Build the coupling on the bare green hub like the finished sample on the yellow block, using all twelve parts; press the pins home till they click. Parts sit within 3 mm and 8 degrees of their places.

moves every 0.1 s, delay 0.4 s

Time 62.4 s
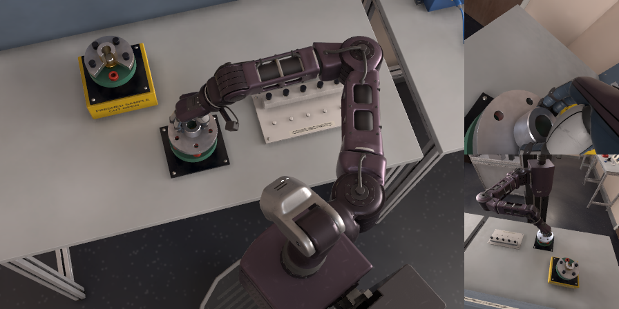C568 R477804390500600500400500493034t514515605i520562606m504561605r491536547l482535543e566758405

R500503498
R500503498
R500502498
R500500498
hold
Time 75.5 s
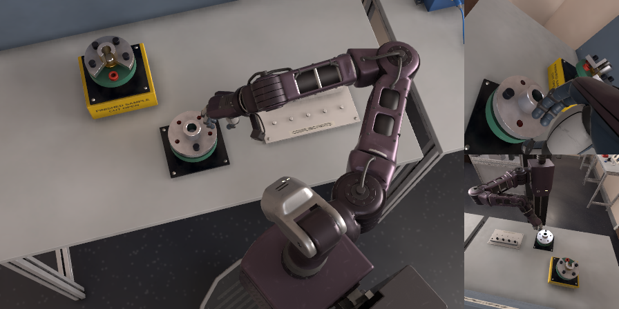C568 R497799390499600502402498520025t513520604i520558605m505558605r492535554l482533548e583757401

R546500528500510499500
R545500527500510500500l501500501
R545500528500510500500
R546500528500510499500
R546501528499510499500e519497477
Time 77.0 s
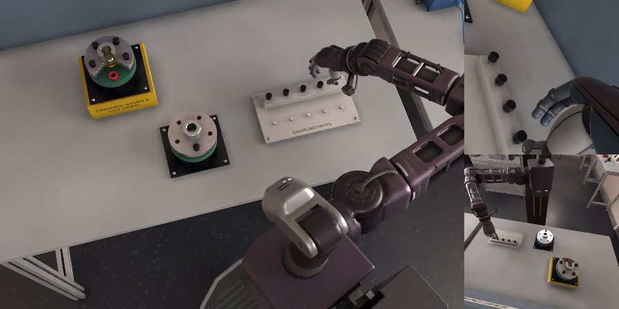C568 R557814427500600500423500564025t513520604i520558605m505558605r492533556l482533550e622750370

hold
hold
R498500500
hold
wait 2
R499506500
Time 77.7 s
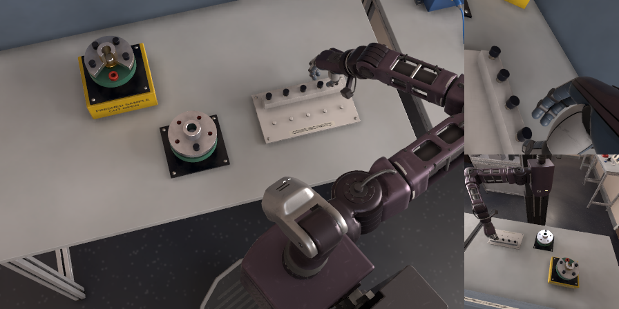C568 R557815427500600500423500564025t513520604i520558605m505558605r492533556l482533550e622750370

R499513500t500505500i500494500m500495500
R499516500t500503500i500497500m500499500
R499513499t500505499i499497499m500498499r500500498l500500499
R499508499t500503500i500495500m500496500r500500499l499500500
Ri500496501m500496501l500500501
Ri500497501r500500501l500500501
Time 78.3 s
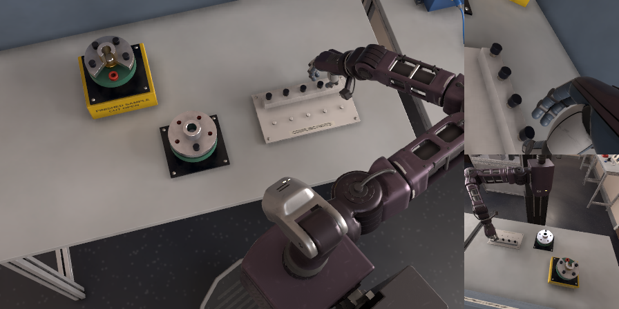C568 R556818427500600500423500564023t513521604i520557605m505557605r492533556l482533550e621751371

Rt499503501i500497500m500496501
R499498499m500496500
R499495499t499500500m500499499
R499485500t501505498i499496499m500498498r500500499l500500499
R498474500t502510496i499495498m500496497r500500498l500500498
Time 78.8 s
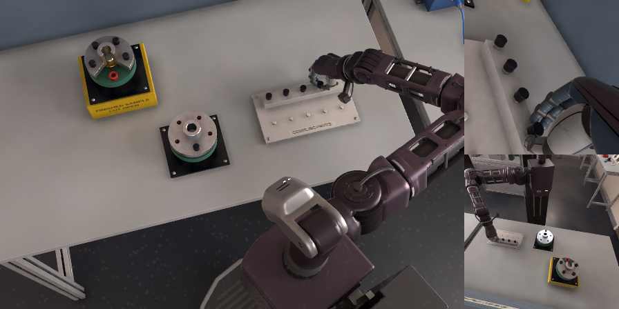C568 R556821427500600500423500564013t513526604i520551606m505552605r492533555l482533550e621751372

R498461499500498500500t502512496i499494498m500495498r500500497l501500498
R495452497500495500500t501509497i499495498l501500498
R483453493500493500500t501507498m499497499r500500498l501501498
R469462488500493500500t501508497m499496498r500500498
R456478485500493499500t501510497i499495498r500500498l500500498
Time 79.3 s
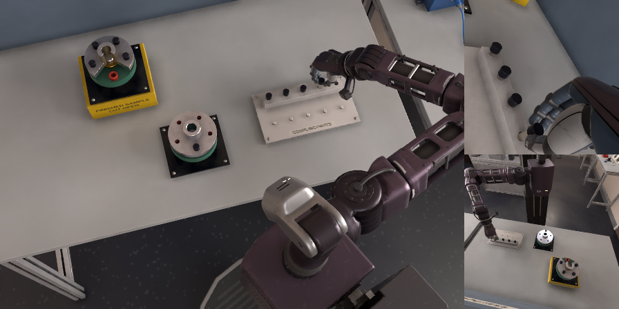C568 R556816427500600500423500564010t513527604i520549606m505550605r492533555l482533550e622750371

R448491482500493499500t501509498m500497499r500500498l500500498
R444498480499493500500t501508498i499496499r500500498
R444499480499493501500r500500498l500500498
R445500480500493501500t500507498r500501498
R446500480500493500500l500501498
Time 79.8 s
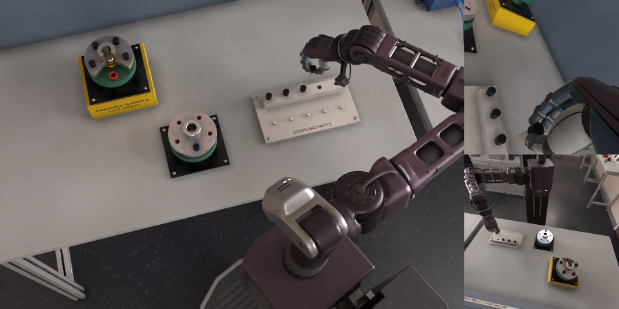C568 R543795422500600501416500554009t513528604i520549605m505549604r492533551l482533546e618750376

R445500479500493500500e459502531
R445499480500494500500e457499528
R446499480501494500500r500501499e454500525
R447500480500493500500t501508497i499495498
R448501480500493501500
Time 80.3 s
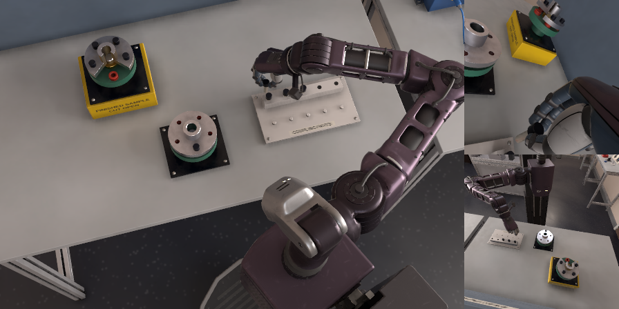C568 R515795412500600499410500544009t513528604i520549606m505550605r492534548l482534544e599754393

R452502482500494501500t501509497r499501499l500501500
R467508486501495501500t501510497i499494498m500496498
R482513491
R494510496500499500500
R499504499
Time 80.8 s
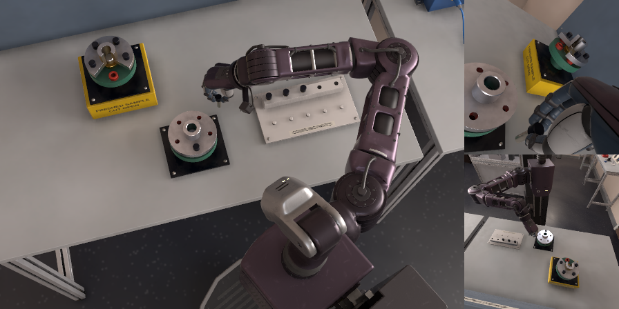C568 R490796403500600499406501534009t513528604i520549605m505550605r492535548l482535543e579755402

R500500499
hold
hold
hold
hold
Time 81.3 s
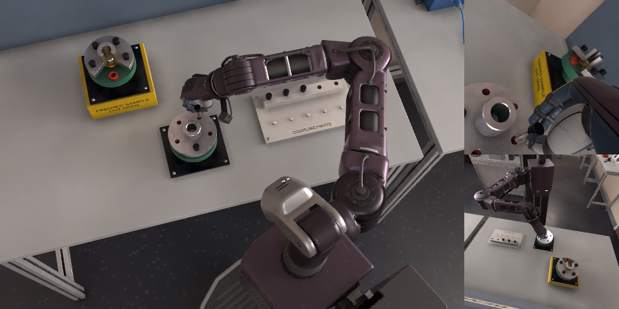C568 R481800399500600500404500529009t513528604i520549605m505550605r491536547l482535543e569758404

R501499498
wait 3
R499500499502500503500
R500501498503500504500
R500502498502500503500
R500504499
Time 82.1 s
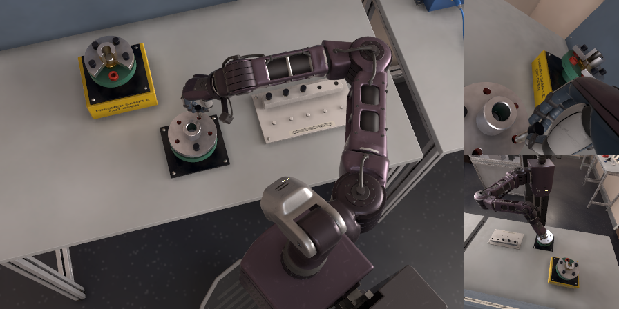C568 R481800399500600500404500529009t513528604i520549605m505550605r491536547l482535543e570758404

R499506499
R500508499
R500511498
R500514499
R499517499
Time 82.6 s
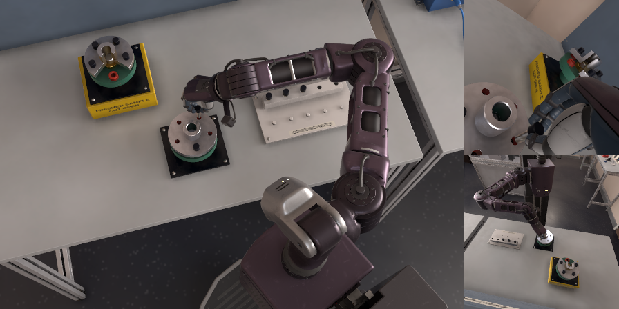C568 R481801399496600502405496529009t513528604i520549605m505550605r491536547l482535543e571759404

R499516499
R500510498
hold
R500500499
hold
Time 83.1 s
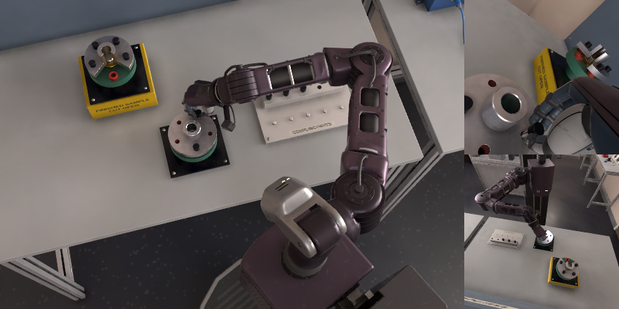C568 R481808399496600502404496529009t513528604i520549605m505550605r491536547l482535543e571763403

Rt501508497i499495498m500497499
Rt500503500i500498500m500499500
R500498499t500499500i500501500m500501500
Rt500497500i500503500m500503500
Rt500495500i500505500m500505500
R499497498t500493500i500509500m500507500r500500503l500498502
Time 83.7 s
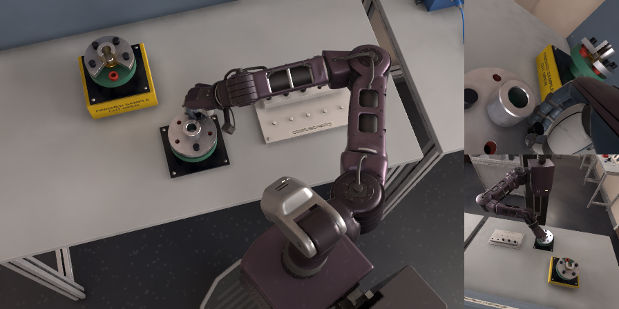C568 R481810399496600502405496529009t513528604i520549605m505550605r491536547l482535543e571764403

R499495498t500496500i500507500r500499503l500499502e501494501
R500486499r500498506l501498504
R503478501r500500503l500499502
R517478506500501500500r500500503l500500501
R532485511500503500500r500500502l500500501
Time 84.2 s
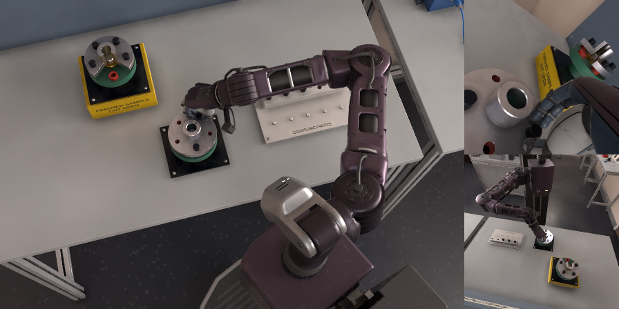C568 R481809399496600502405496529024t513521604i520557606m505557605r491535549l481534544e571762403

R545491515500504500500r500500502
R549496517499504499500
R550499518499504499500r500500501l500500501
R550500518499504499500l500500501
R550500518500504498500l501500501
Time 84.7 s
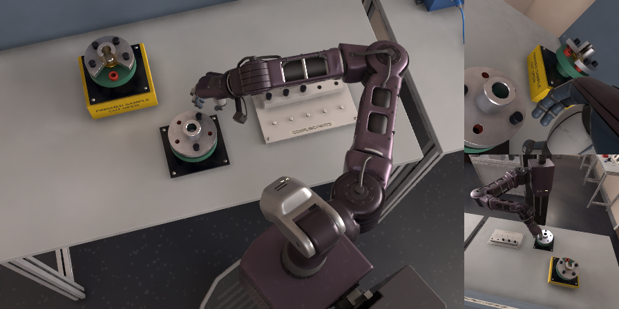C568 R492800404496600502406495533025t513521604i520559605m505558605r491534554l482533547e583757401

R550500518500504498500r500499501l501500501
R550500519499504499500l501500501
R549501519499505499500l500500501
R548505518499505499500
R545511516500504499500
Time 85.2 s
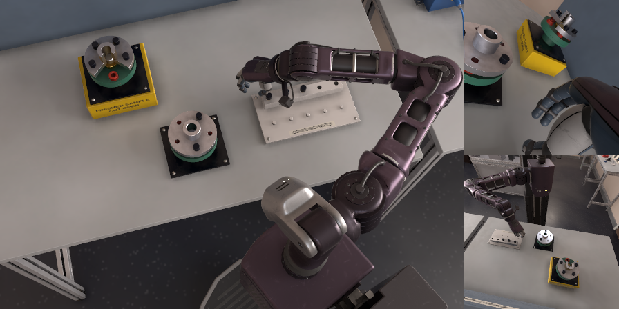C568 R519800413498600501408498539025t513521604i520559605m505558605r491534555l482533549e606754388

R535522513500504499500
R524530509500503498500
R512530505500502499500
R504523502500502499500
R500513500
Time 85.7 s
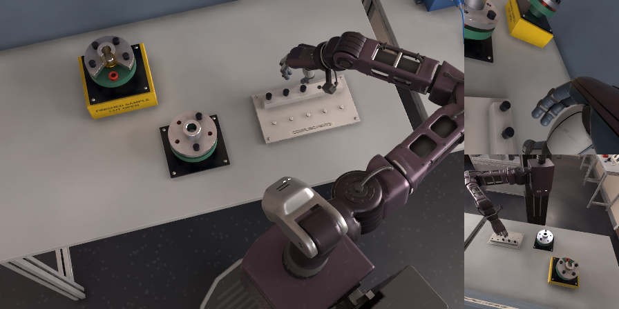C568 R542805422499600501411499546025t513520604i520559605m505558605r491534556l482533549e618751376

hold
hold
hold
hold
hold
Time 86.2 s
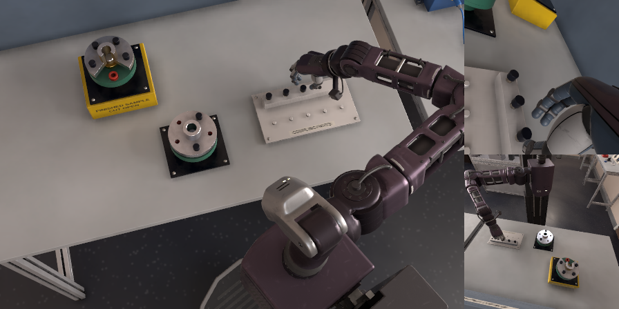C568 R546815424500600500413500549025t513520604i520559605m505558605r491533556l482533549e618751376

R498499500
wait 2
R499500499
hold
R499501499
R499506499
R499513499t500504501i500494500m500494500
R499515499t500510501m500490500
R500514499i500494500m500495500
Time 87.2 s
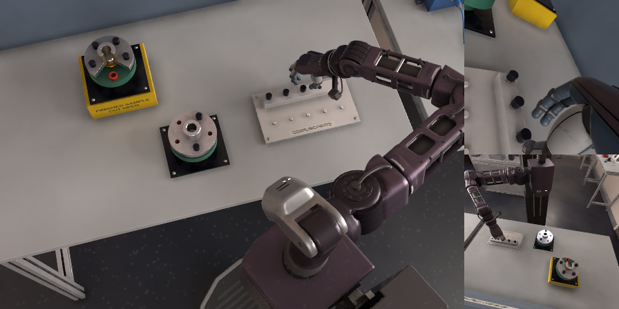C568 R545815424500600500413500549025t513520604i520559605m505558605r491533556l482533549e618751377

R500508499t500505500i500494500m500495500
R499503499t500503498i499497499m500499499
Rt501507497i499496498m500496498r500500498l501500499
Rt501509497l501500498
R499498500r500500497
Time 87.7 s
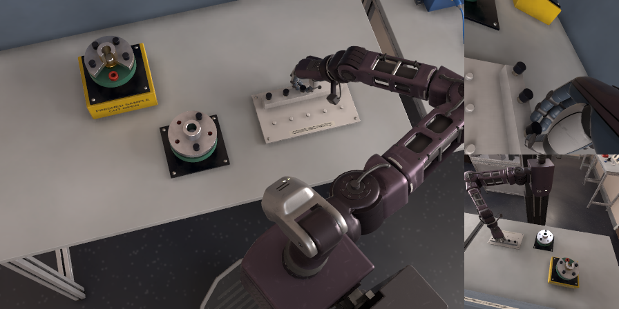C568 R546821424500600500413500549012t512528605i520553606m505551605r491533556l482533549e617752378

R499495500m500497499l500500498
R499485499i499496499r500500498l500500498
R499473499500499500500m500496499r500500498
R498459499500494500500r500500498l500501498
R495451498500489500500r500500498
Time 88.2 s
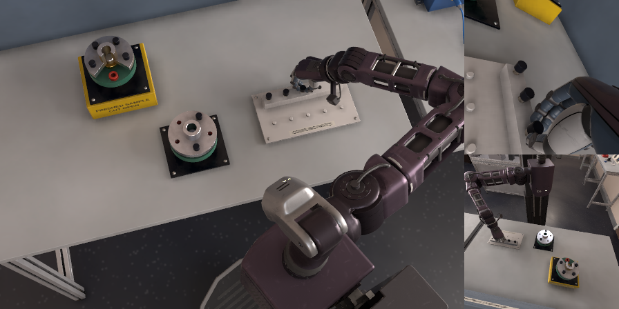C568 R546821424500600500413500549009t513529604i520551605m505550605r491533553l482533547e616752378

R482453493500485500500t501509497i499495499r500500498l500501498
R468461488500484500500t501510497m500495498r500501498
R454477484499484500500t501511497r500501498l500501498
R447491481499484500500i499494498
R444499480500484500500r500501499
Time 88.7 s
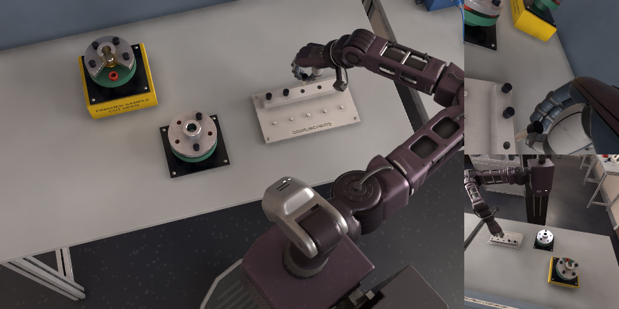C568 R544803424500600501408500540009t513529604i520551605m505550605r492533550l482534545e618750376

R444500480500484500500
R445500480500484500500e460500529
R445499479500484500500
R445498479500485501500r500501499
R445500479500484501500
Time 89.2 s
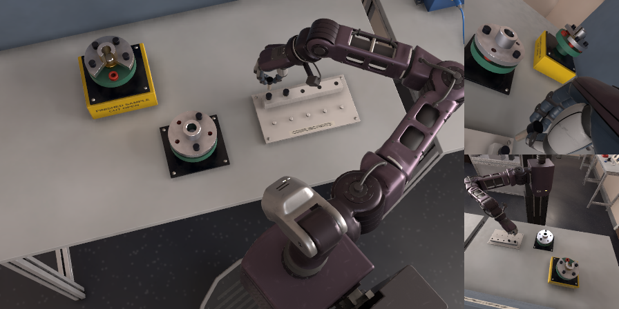C568 R517795414500600500400500509009t513529604i520551605m506550605r492535548l482535543e602755391

R445500479500484501500
R446500479500484500500e447502513
R448500480500485500500e447500509
R452502481501486501500
R467508487501490501500
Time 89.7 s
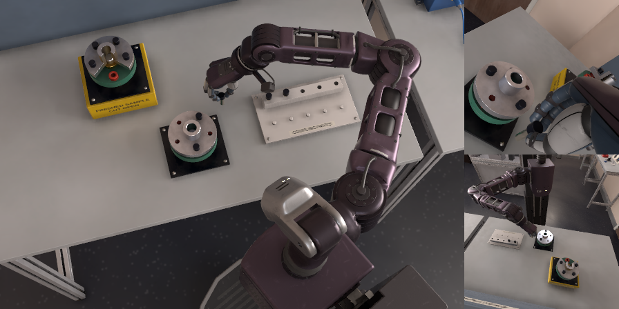C568 R489795404500600500402500480009t513529604i520551605m506550605r492536547l482535543e577756403

R483513492500494501500
R494510496
hold
R500500499
hold
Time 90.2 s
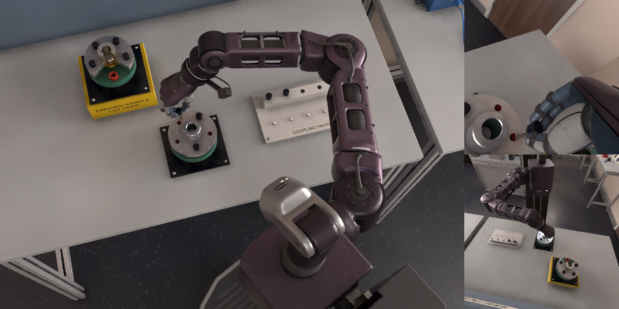C568 R469798397500600500408500461009t513529604i520551605m506550605r492536547l482535543e557757405

hold
hold
hold
R501499498
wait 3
R500502499499500501500
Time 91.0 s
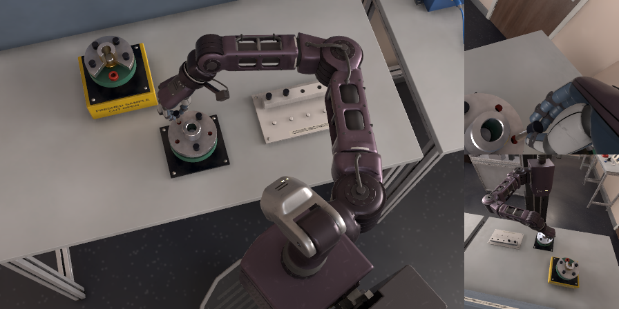C568 R469800396500600500408499460009t513529604i520551605m506550605r492536547l482535543e555759405

R500504500499500502500
R501506500
R500507500
R500512499
R499515498499500500500
R500516498
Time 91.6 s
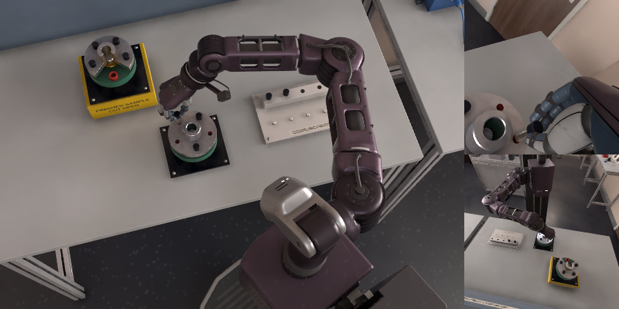C568 R469801396498600499408497460009t513529604i520551605m506550605r492536547l482535543e556759405

R500516499
R500510499
hold
hold
hold
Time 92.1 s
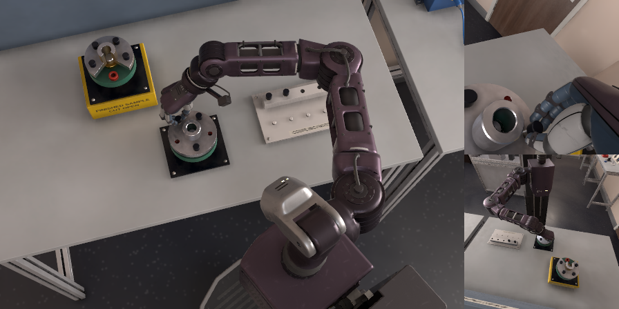C568 R469809397498600497408497460009t513529604i520551605m506550605r492536547l482535543e556764404

Rt500505498i500497499m499497499
R500498499t501500500i500499500m500499500
Rt500498500i500502500m500502500
Rt500496500i500505500m501505500
R500497498t500493500i500508500m500508500r500500501l500500501
R500494499i500506500m500507500r500497503l501497503
R500486499t500496500i500502500r500498505l500499503
